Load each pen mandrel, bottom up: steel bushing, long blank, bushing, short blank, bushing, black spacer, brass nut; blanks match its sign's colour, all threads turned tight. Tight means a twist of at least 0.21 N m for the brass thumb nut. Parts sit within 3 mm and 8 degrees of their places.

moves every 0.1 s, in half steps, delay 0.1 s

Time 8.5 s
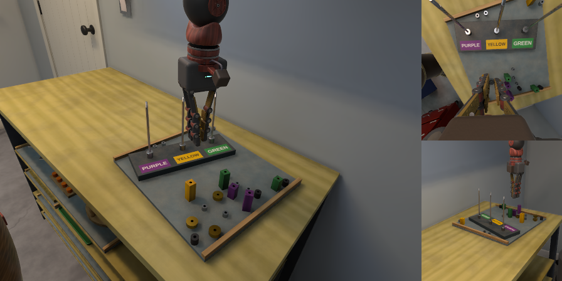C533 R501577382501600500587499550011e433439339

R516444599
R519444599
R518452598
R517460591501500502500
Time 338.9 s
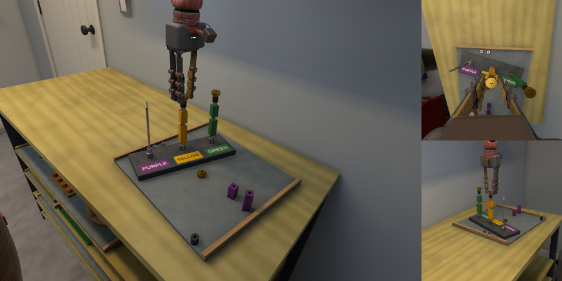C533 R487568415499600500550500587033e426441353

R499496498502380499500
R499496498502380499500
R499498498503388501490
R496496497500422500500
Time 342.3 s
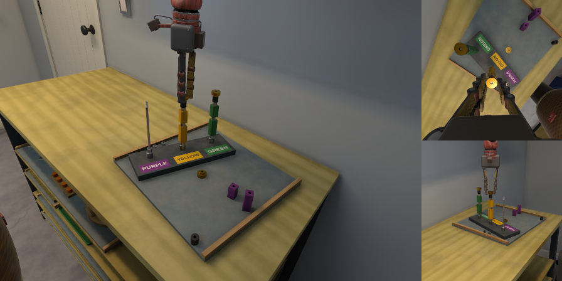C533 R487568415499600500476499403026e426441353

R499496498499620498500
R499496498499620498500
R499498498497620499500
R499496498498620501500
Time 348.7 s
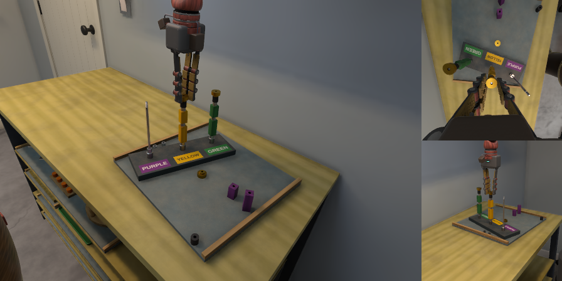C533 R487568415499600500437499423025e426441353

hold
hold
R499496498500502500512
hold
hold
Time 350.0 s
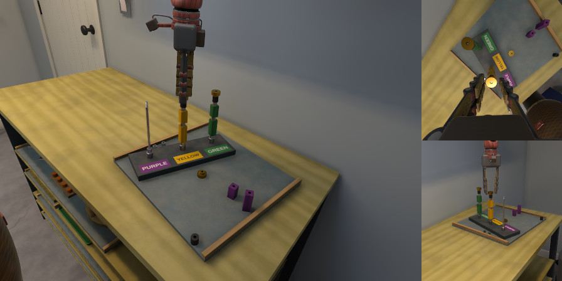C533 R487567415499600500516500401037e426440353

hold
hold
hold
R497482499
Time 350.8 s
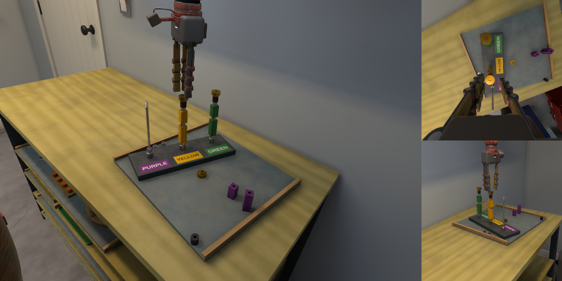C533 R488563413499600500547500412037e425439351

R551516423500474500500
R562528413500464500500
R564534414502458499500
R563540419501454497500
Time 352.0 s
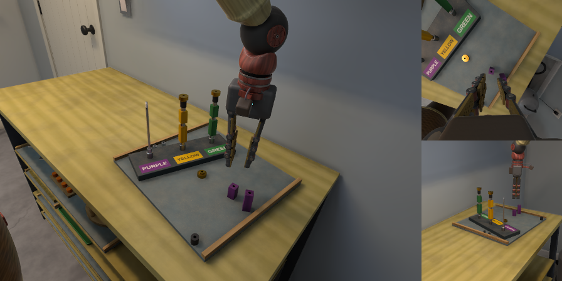C533 R527587369499600501597501477029e450453336

R532540464499486498500
R516530480
R506520490
hold
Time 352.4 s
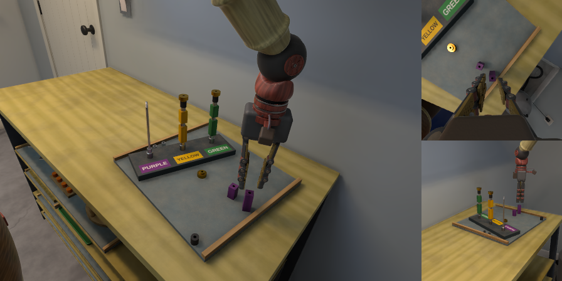C533 R534596363499600501599501486029e457460334

R497500499
R497496499
hold
hold
hold
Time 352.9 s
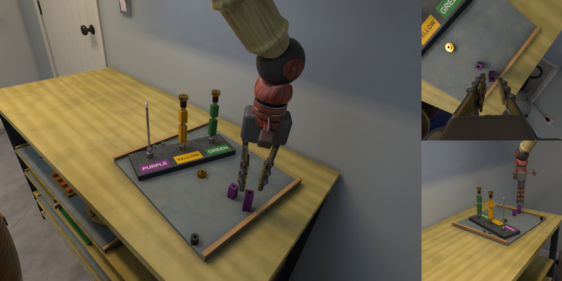C533 R534597363500600500599500485029e458461334

hold
R496494500
hold
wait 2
R497510499499498498500
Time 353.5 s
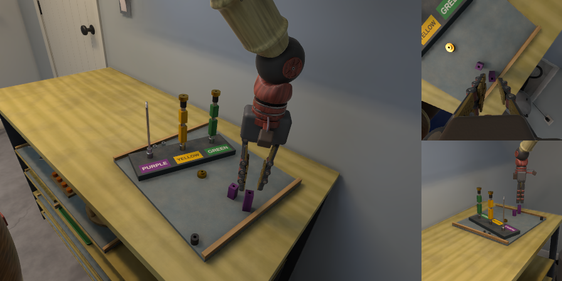C533 R533596363500600500599500485029e457461334

R496522497499496498500
R495538498
R499542498
R497542499500498500500
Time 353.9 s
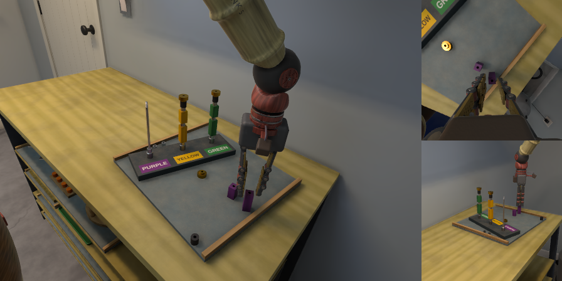C533 R533602363500600500599500487029e459463334

R497532499502498499485
R497518499
R496510497
R497502499499500498500
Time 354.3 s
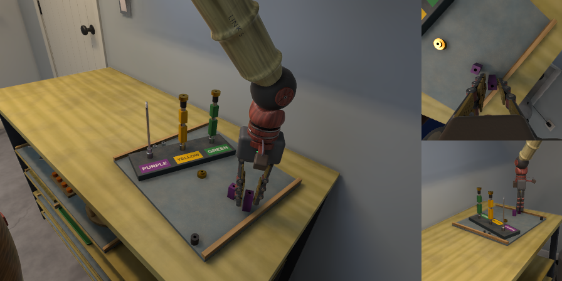C533 R533609363500600500599500488029e461468335

hold
hold
hold
hold
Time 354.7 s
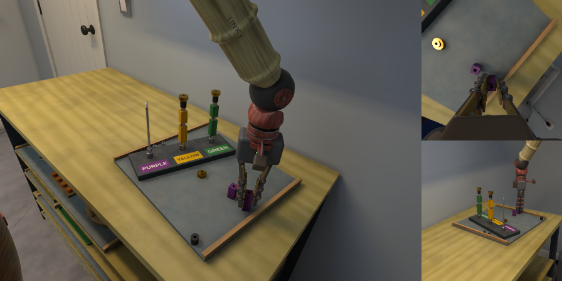C533 R533609363501600500599499488019e461468335

R497496499500500500494
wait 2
R497478499
R496454500
R489422504
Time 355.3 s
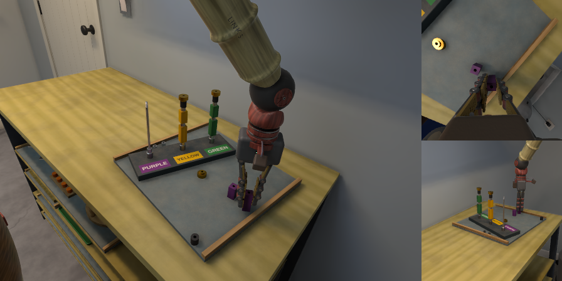C533 R533609363501600500599499488019e461468335

R472404511
R449402524500496500500
R430414534500488500500
R413428541499482503500
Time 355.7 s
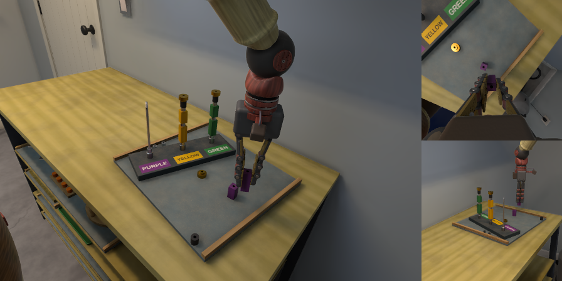C533 R529592365502600500599498489019e453455334

R410434543499476503500
R406440545499472503500
R406440545501468502500
R406438545501466502500
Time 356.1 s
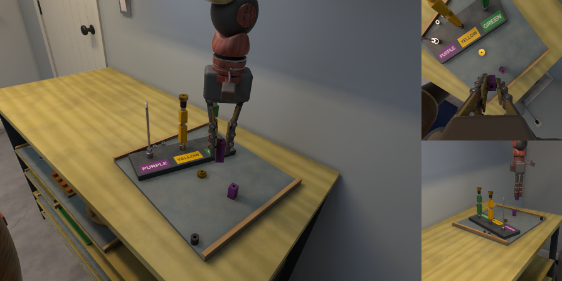C533 R511579374502600500600498504019e438443336

R406436545501466502500
R406438545499466503500
R407440547499466503500
R412444547499470503500
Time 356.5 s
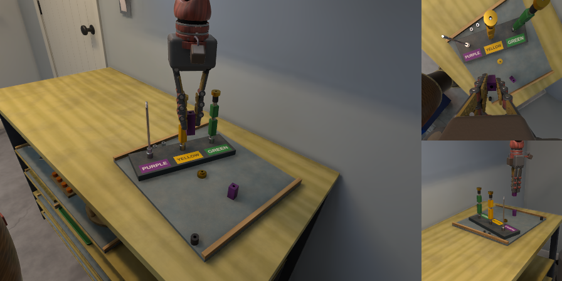C533 R492567383502600500596498527019e423433336

R416452547501474502500
R420466549501478502500
R426480552501482502500
R439494550501488502500
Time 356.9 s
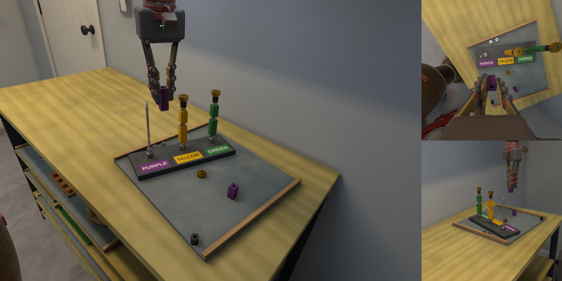C533 R475558392501600500589499545019e411427335

R452504545501494502500
R469506531
R482504517
R491500505
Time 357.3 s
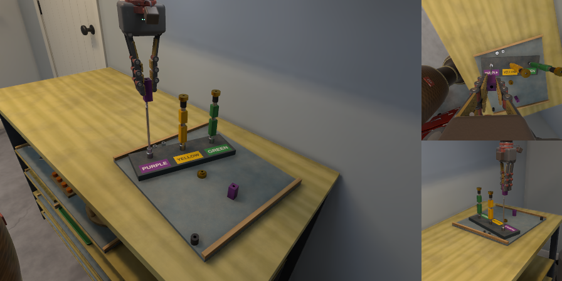C533 R465558401501600500587499550019e408427339

hold
hold
hold
hold
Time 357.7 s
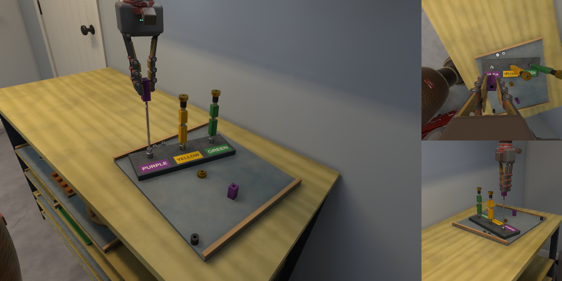C533 R464558402501600501587499550019e408427339

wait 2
R501498497
hold
R501498497
hold
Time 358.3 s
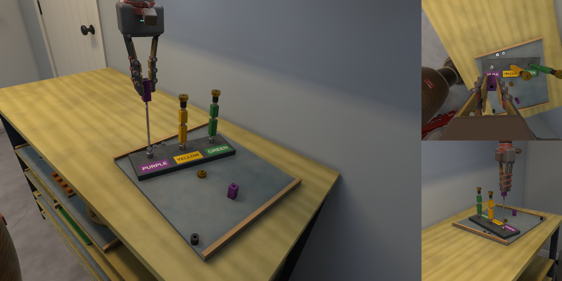C533 R465559402501600501587499550019e408427339

hold
R499498498498500501500
R499500498497500502500
R499502498497500504500
R499506498
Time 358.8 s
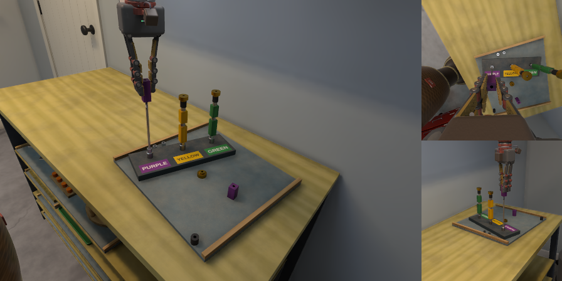C533 R465559402500600499587501550019e408427340

R500506496
R498508497
R498506497
R499508498
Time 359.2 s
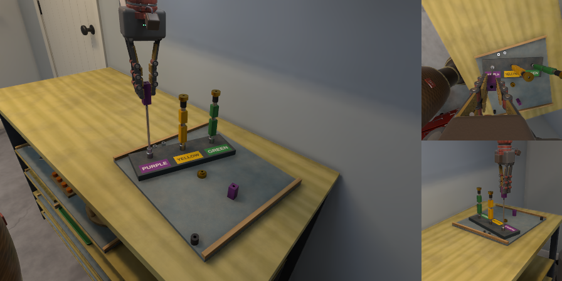C533 R464561402499600499587502550019e409428341

R499506498
R499508498
R499506498
R499508498
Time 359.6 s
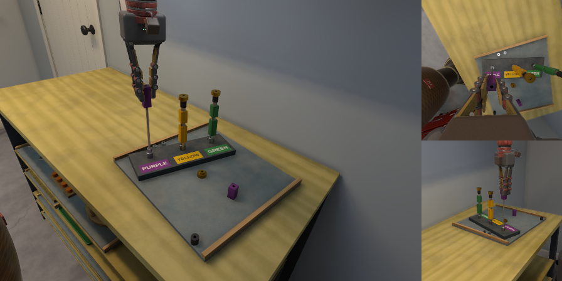C533 R465563402499600499587502550019e410429342

R499504498
hold
hold
R498512497
R499530498
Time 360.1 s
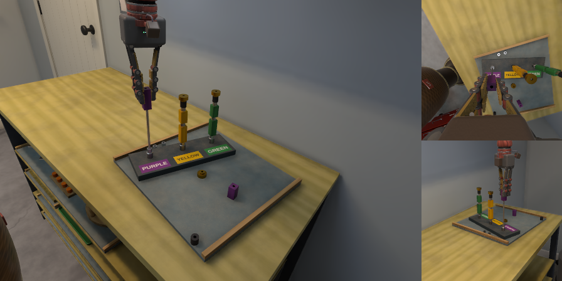C533 R465564402499600499587502550019e411429342

R501554497
R499566498
R498576497
R498576497
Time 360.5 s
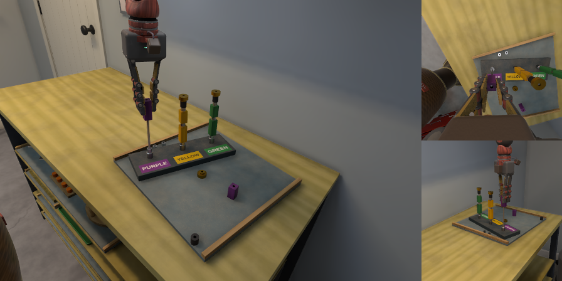C533 R465574402498600499587502550019e414434346

R498574497
R499568498
R498556497
R498540497
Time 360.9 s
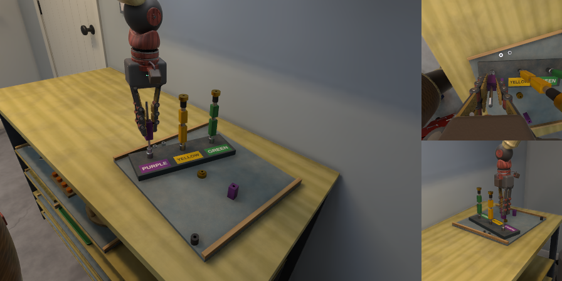C533 R465590402498600499587502550019e420441352

R498524497
R498514497500500500510
hold
R499500498
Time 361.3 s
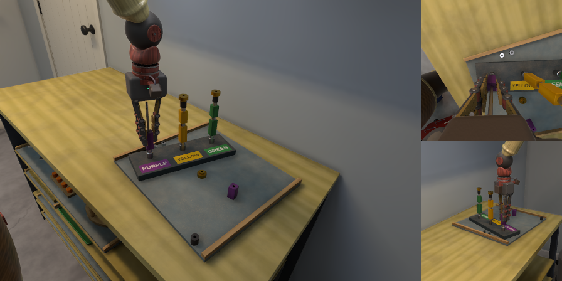C533 R465597402499600499587502550019e422445355

hold
hold
hold
R499496498
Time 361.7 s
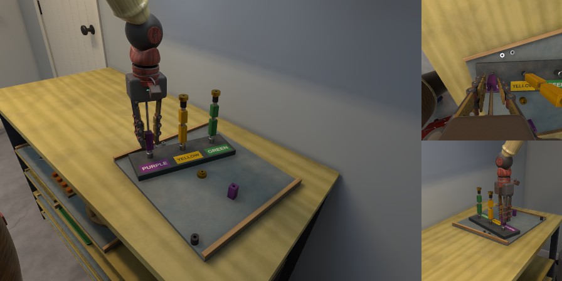C533 R465597402498600499587502550029e422445355

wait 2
R489494513
R481492531
R473488547500506500500
R471488551500516500521
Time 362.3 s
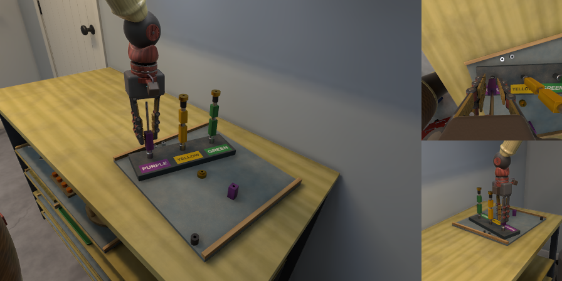C533 R462596406499600499587502550029e421445356

R475490546500540504500
R481492536502562508500
R489492529504574507500
R490494524506574506500
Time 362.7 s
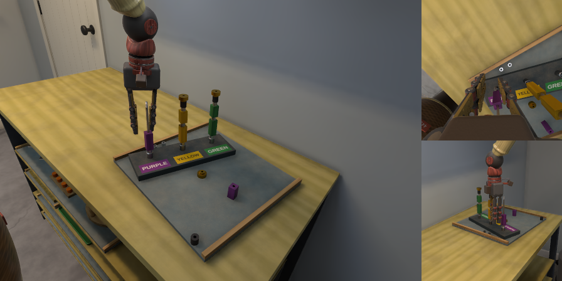C533 R458595415495600500598504520035e419446360

R494496522506574506500
R497498520508576507500
R503500519507576505500
R507502517507576505500
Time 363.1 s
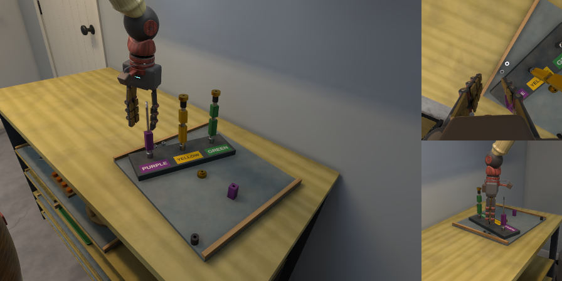C533 R457595421494599508592509462050e420446361

R512504514508574502500
R514506508510574501500
R515506506509574500500
R516504505509576500500
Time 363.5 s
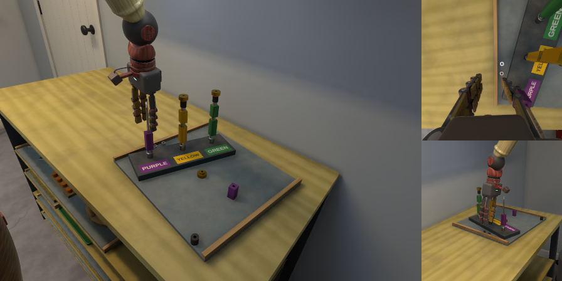C533 R459596423498599516565513425050e420447360

R517504506508576498500
R518506504508574498500
R518506504507570496500
R515508503507568496500
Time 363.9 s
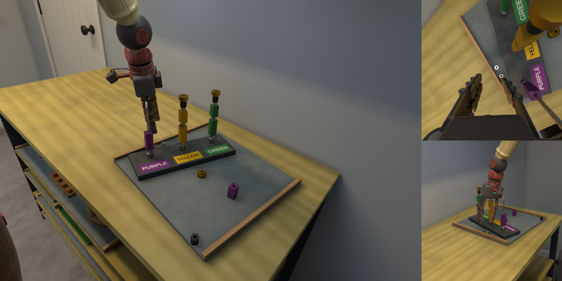C533 R463598425508598520519518404050e420446361

R517506506506566494500
R519508505504562495500
R521510504503560494500
R525518504503556494500
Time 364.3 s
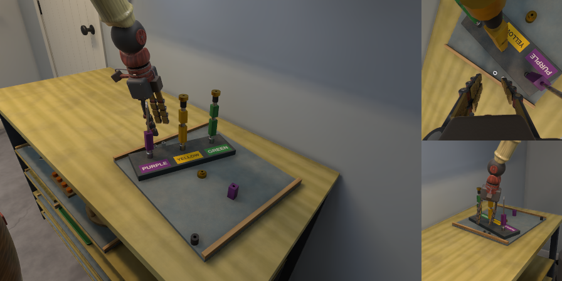C533 R467600426519597517476521405050e418448364

R527522503503546494500
R520522503503526496500
R512518500
R503508498500502500500
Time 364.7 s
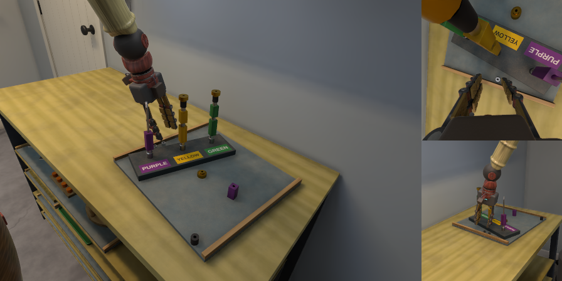C533 R471605427526596512453524415050e418454367

hold
hold
hold
R501508497
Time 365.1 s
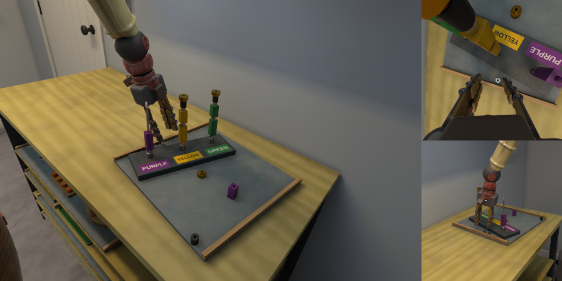C533 R471606427526596512453524415050e419455367

R502518499501500497500
R502524499
R500520500
R499514498
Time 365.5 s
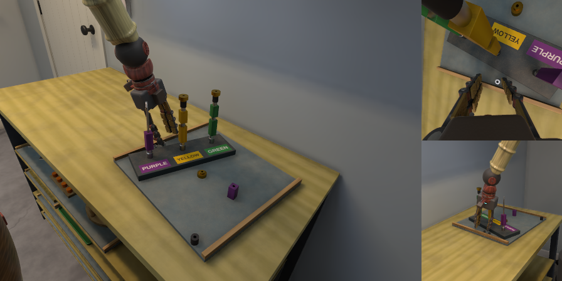C533 R472610428527595512453524415050e419458368

R500510500502502499500
R506504506500514500500
R512500514500530500500
R519496522500546500500
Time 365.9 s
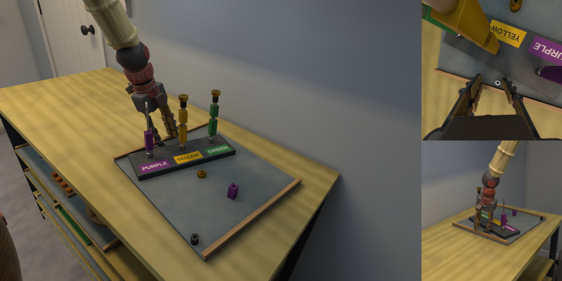C533 R473612429528595511448524418050e419461369

R521498521500556500500
R528496521500550500500
R530496520502540499500
R532496517502536499500
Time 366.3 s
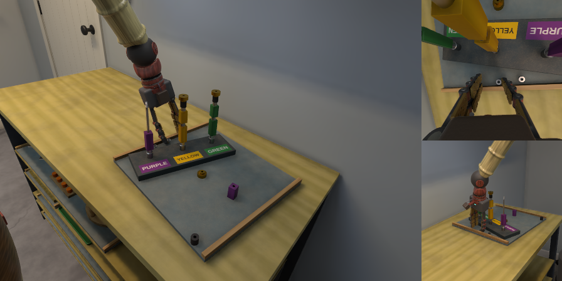C533 R477612434530595500423524441050e420466374

R531498510500540500500
R532496508500538500500
R531496506499532498500
R532496505501520497500
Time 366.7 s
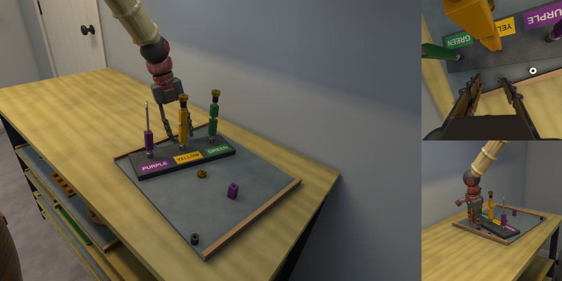C533 R484612436529596492410524463050e423472378

R532496505
R527496503
R517496502
R505486502
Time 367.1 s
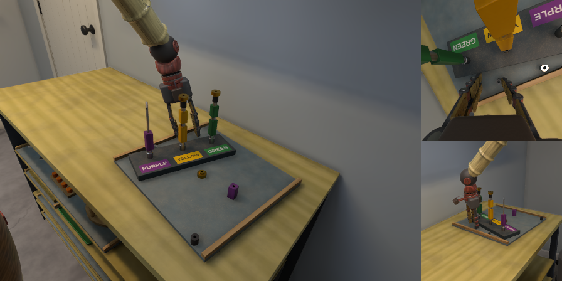C533 R490612438529595491408525469050e426475379

R496478497
R494474497
R495480496
hold
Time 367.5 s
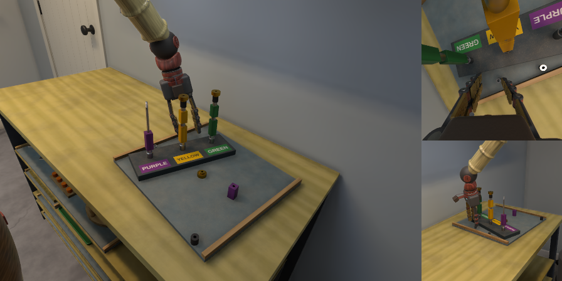C533 R490609438529595491408525469050e426473378

hold
hold
R499496498
hold
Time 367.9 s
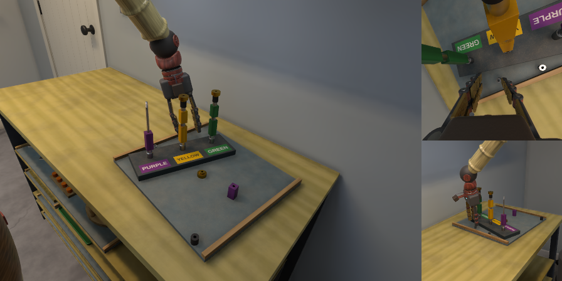C533 R490608438529595491408525469050e426473378

hold
R499478498500500500473
R499460498
R500444500
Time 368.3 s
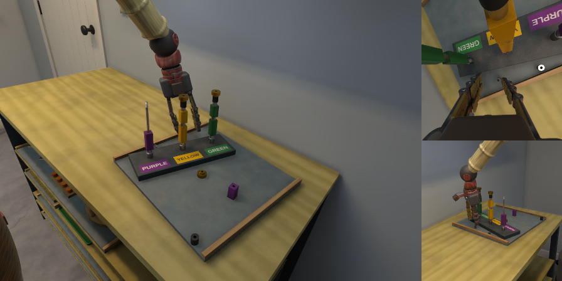C533 R489606438529595491408525469050e425472378

R498448497499494503500
R500458496500468504500
R500470496501442506500
R500478496501426506500
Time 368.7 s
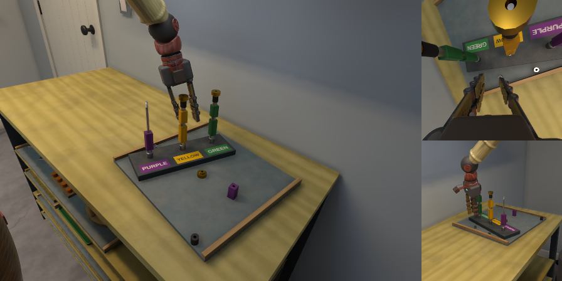C533 R489597438528596495413524456032e424465374

R499480498499424507500
R498486501499422507500
R497488504498422505500
R497492504497422506500
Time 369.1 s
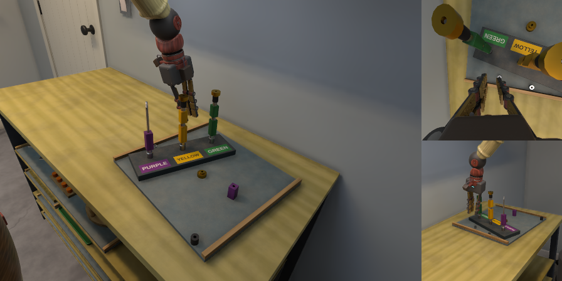C533 R489594438523597509447520417023e425459369

R494496506497422506500
R496500505497422506500
R496502505496422505500
R496502505495420503500
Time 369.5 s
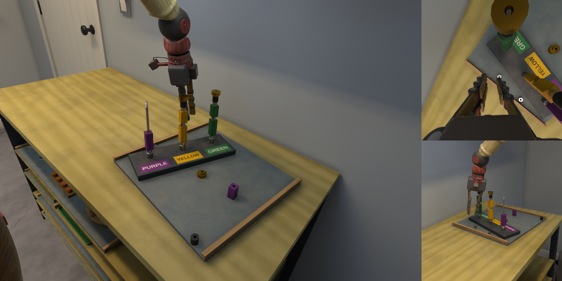C533 R488594439512598516497516401023e428458367

R497504502495420503500
R496504500494422501500
R497506499494422501500
R496508497493422499500
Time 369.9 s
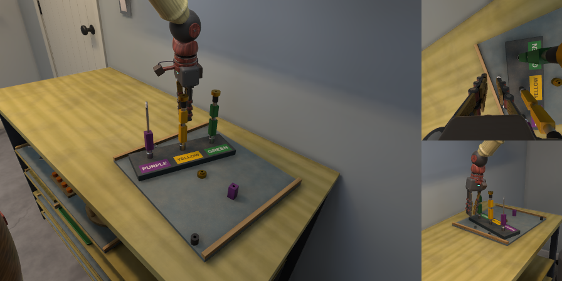C533 R488596440502599515549512414023e432461368

R498508497493422499500
R498508497495422498500
R498506497494422497500
R497508495495422496500
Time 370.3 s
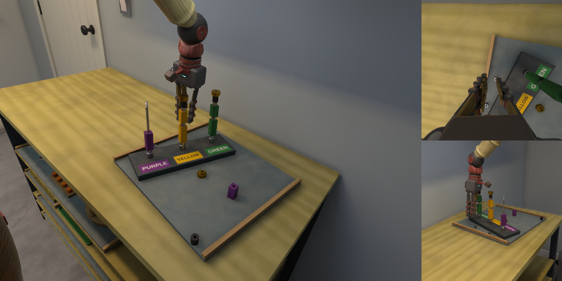C533 R488598440495599509587509451023e435465370

R497508495495422496500
R499508494497422495500
R499506494496422493500
R496510493496422493500
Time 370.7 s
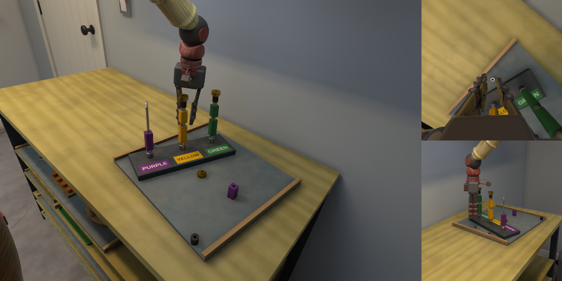C533 R488600439495600503600505504023e435468372

R496510493499424494500
R497514490499430494500
R498518488500442496500
R497522486500464496500
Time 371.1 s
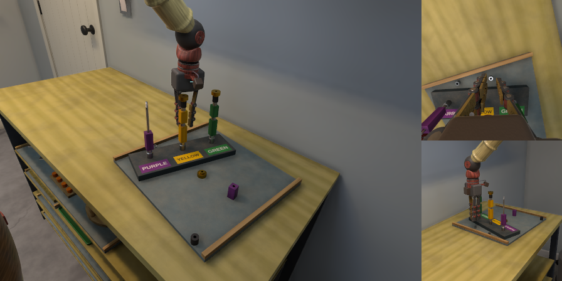C533 R487603438499600500585501552023e435470373

R498522488
R498512492
Re502528499
Re500526500
